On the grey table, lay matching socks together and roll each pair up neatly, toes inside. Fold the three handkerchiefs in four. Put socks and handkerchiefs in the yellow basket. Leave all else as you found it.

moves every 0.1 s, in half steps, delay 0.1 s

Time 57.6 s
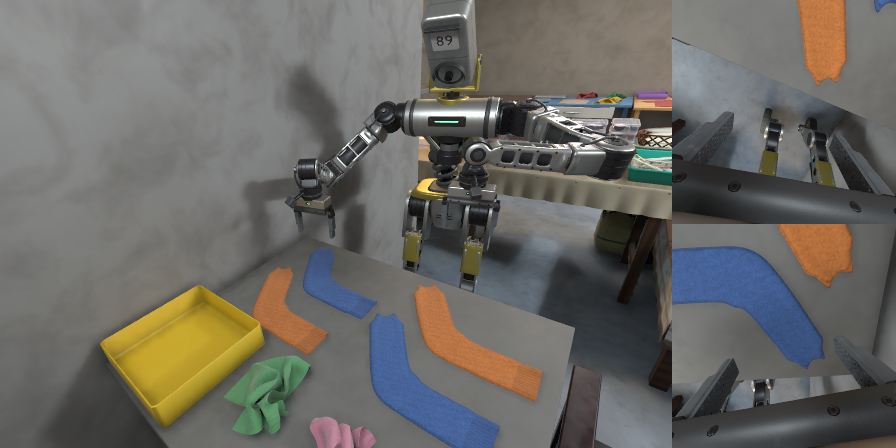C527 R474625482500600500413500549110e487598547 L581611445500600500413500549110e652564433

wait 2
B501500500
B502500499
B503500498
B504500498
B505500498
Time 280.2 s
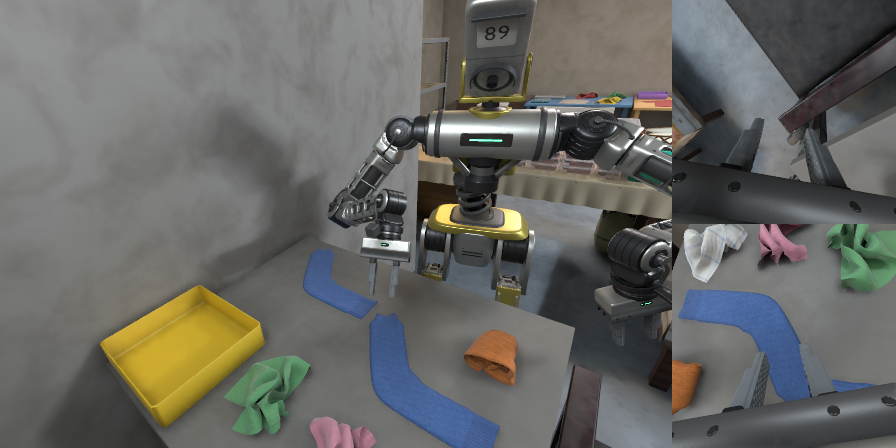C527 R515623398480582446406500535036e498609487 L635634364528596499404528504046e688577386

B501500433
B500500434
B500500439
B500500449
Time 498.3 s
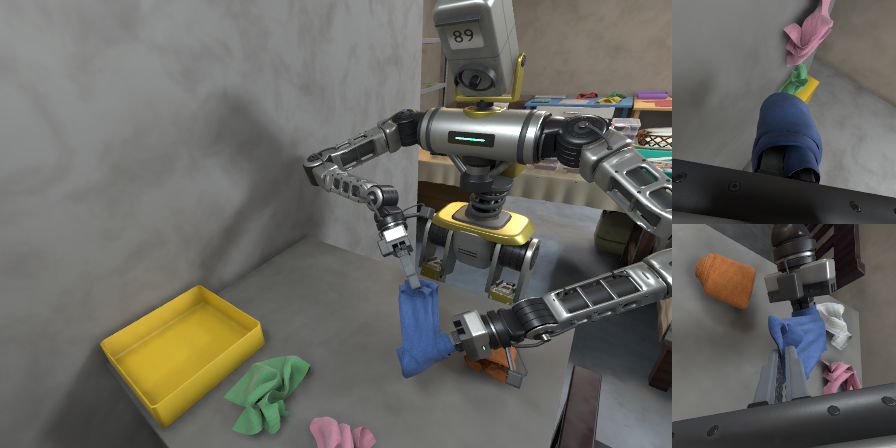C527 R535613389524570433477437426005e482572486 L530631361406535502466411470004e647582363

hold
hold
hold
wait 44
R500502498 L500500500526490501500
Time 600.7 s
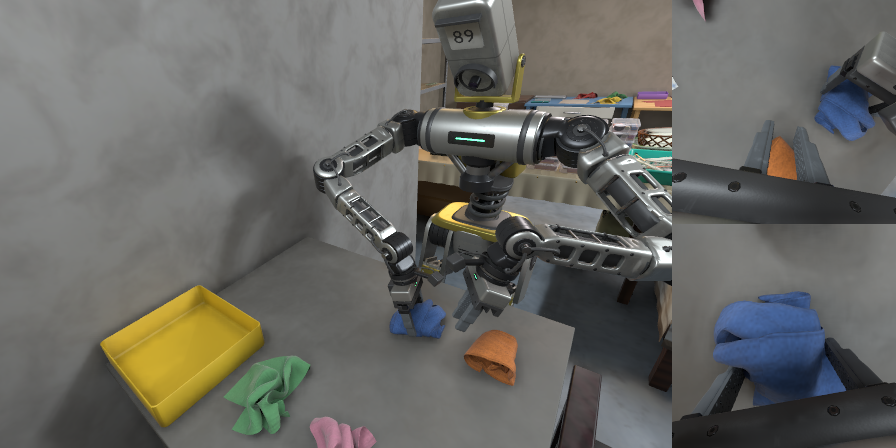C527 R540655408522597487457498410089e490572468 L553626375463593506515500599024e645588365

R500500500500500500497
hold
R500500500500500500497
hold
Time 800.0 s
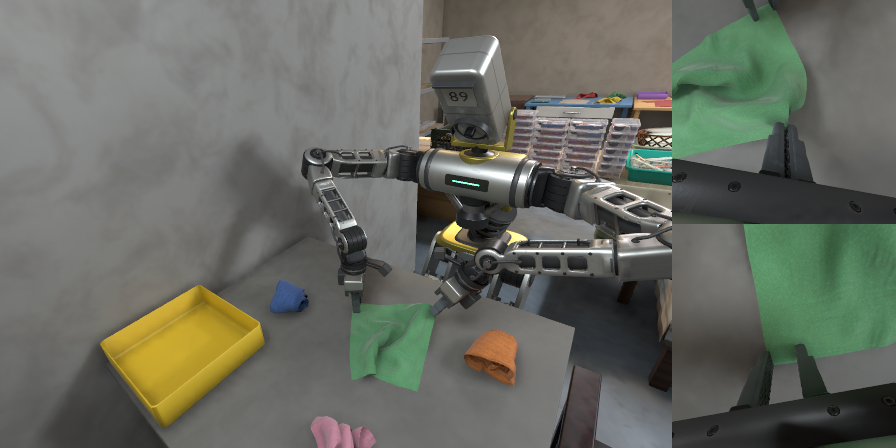C527 R503657427500600500487500401027e480569487 L549645404455586523573521565002e633577355

R500504500
R500506500
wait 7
R500506502500500500497
hold
R500506500500500500497
hold
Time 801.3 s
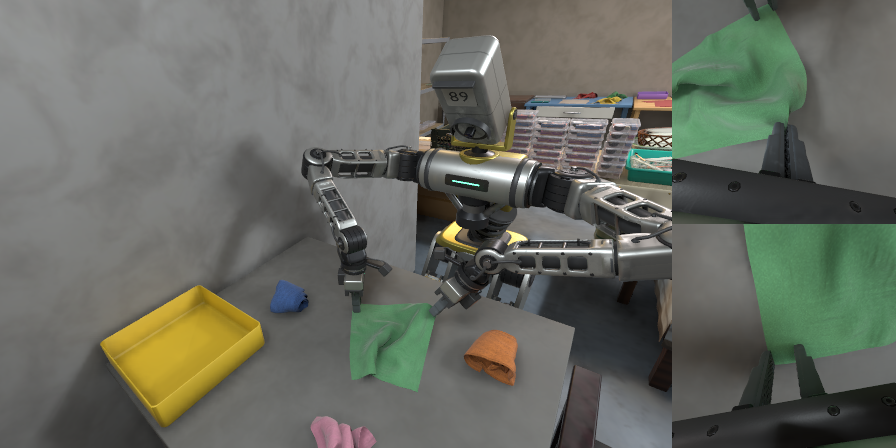C527 R503657427500600500487500401022e480569487 L549645404455586523573521565002e633577355

R500506502502500500497
hold
R500506500500500500497
hold
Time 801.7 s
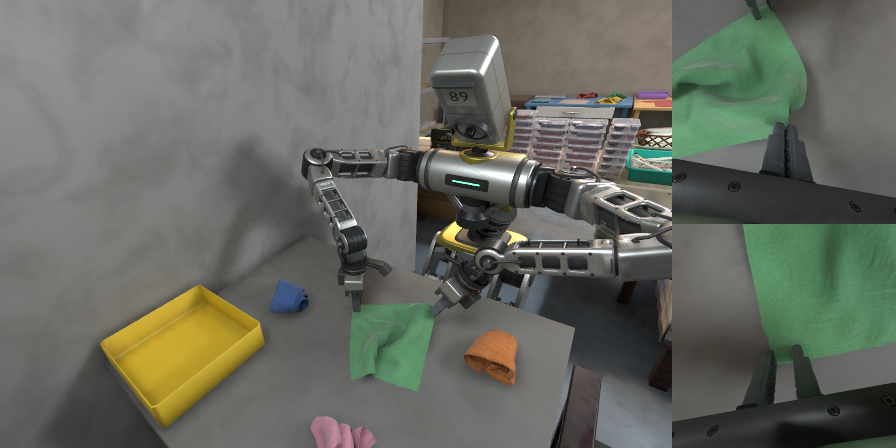C527 R503657427500600500487500401019e480569487 L549645404455586523573521565002e633577355

R500506502500500500497
hold
R500506502502500500497
hold
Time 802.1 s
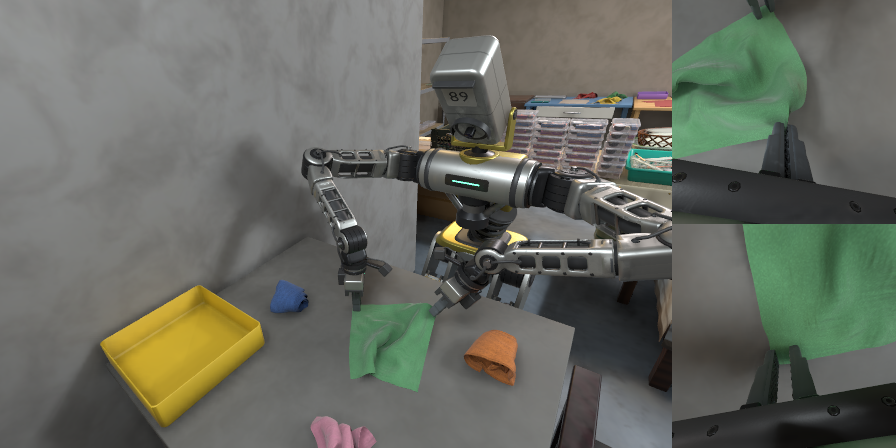C527 R503657427500600500487500401014e480569487 L549645404455586523573521565002e633577355

R500506500500500498497
hold
R500508502500500500497
hold
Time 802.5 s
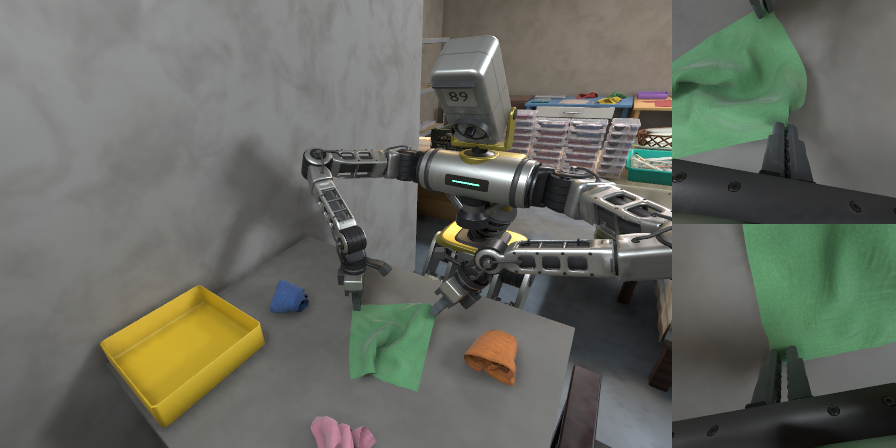C527 R503657427500600500487500401001e480569487 L549645404455586523573521565002e633577355

R500506502502500500497
hold
hold
R500506502500500500500
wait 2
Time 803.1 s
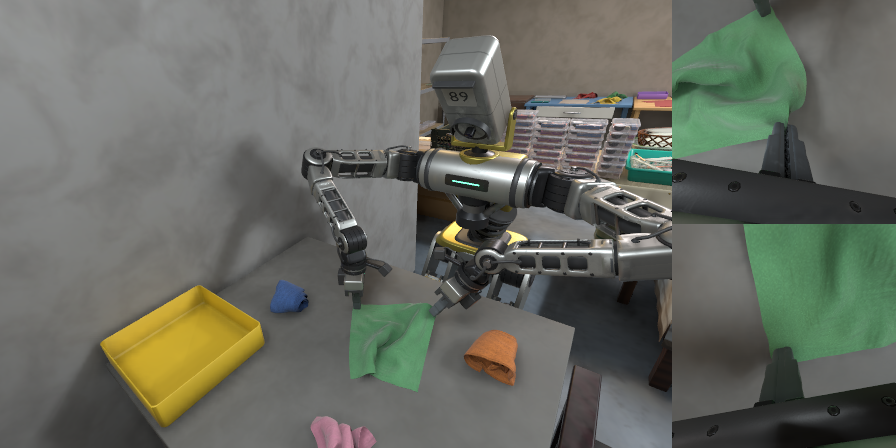C527 R503657427500600500487500401000e480569487 L549645404455586523573521565002e633577355

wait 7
R500508502
hold
R500506502
hold
hold
R498498502500500500540
R496492504500500500540
R493478505500500500540
R491466507
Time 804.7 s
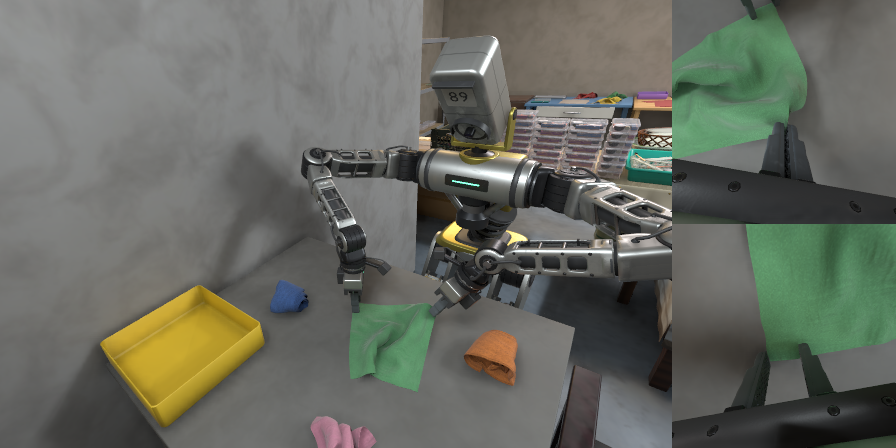C527 R502656427500600500487500401043e480569488 L549645404455586523573521565002e633577355

R491470505
R496482504
R498492502
hold
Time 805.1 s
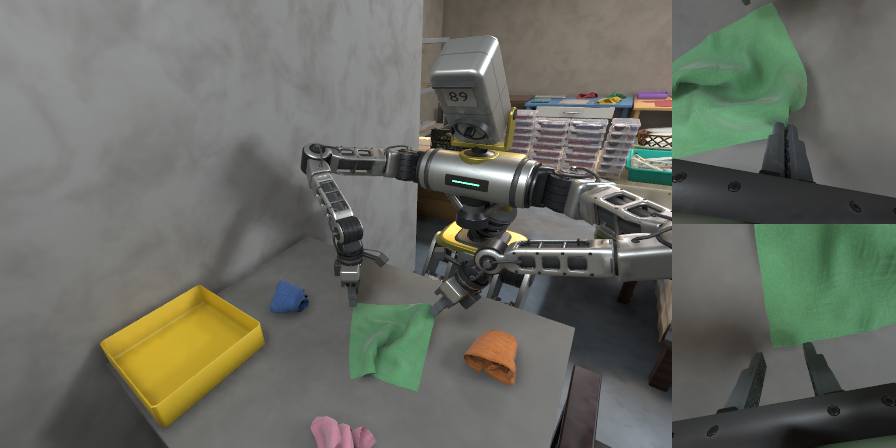C527 R501650428500600500487500401043e480567491 L549645404455586523573521565002e633577355

hold
R498498500500502496500 L498496500500498498500
R498494502499502492500 L498490498502498496500
R493490505495506485500 L494478495502496496500
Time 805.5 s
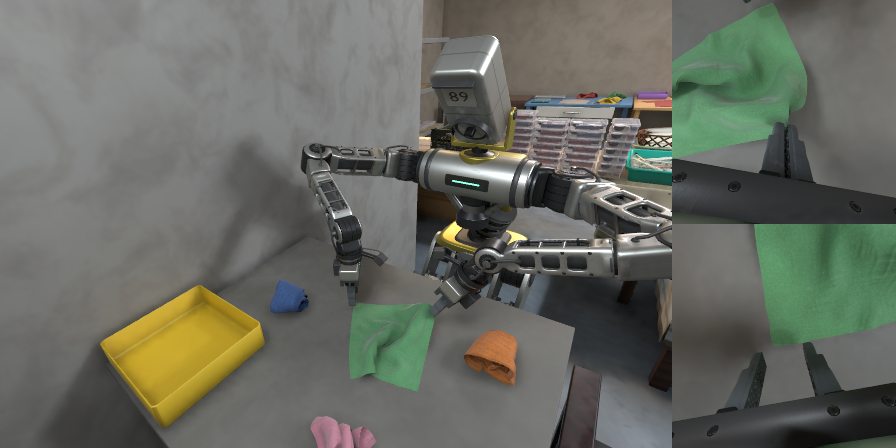C527 R500650428502600500486500401043e480567491 L549644404456587523573520565002e633577355

R491486507494508479500 L492468495505494494500
R491482507494508477500 L490462495505492492500
R491482505494508475500 L491460493505492492500
R493484505494510475500 L493458493505494492500
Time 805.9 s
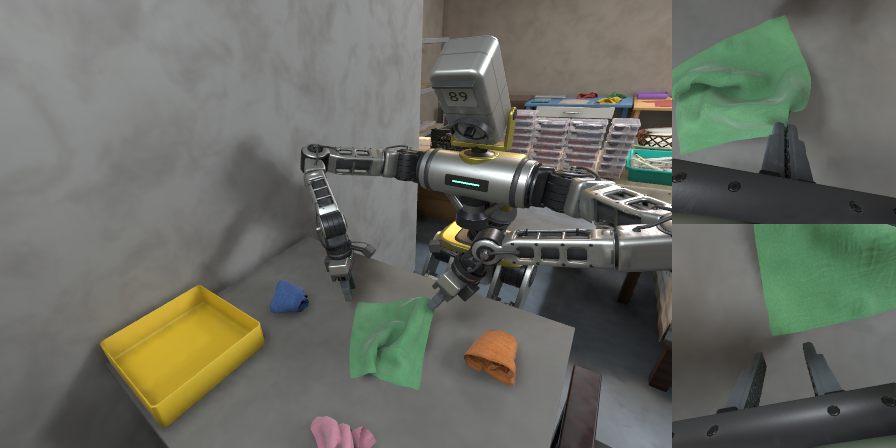C527 R499646430516599496481499402043e478569499 L547637402458588523571515569002e632573355

R493484505494510475500 L493456493505494492500
R493482505494508477500 L491454493505492492500
R493482505494508477500e500504524 L491452493505492492500
R496482504494510475500 L493452493505494492500
